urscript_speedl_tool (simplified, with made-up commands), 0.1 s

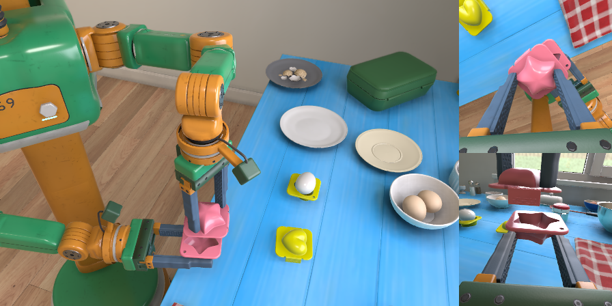R -37 571 373, 100 -1 -6, -6 2 -100, 46. L -34 498 392, 0 100 0, -63 0 -78, 54. Camera 656, 0 68 73, 100 0 0

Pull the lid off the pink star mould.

right: speedl(in_tool([0.000, 0.000, 0.000, 0.00, 0.00, 0.00]), a=5)
right: rq_move(138)
left: speedl(in_tool([-0.031, -0.211, 0.031, 0.00, -0.02, -0.06]), a=5)
left: rq_move(116)
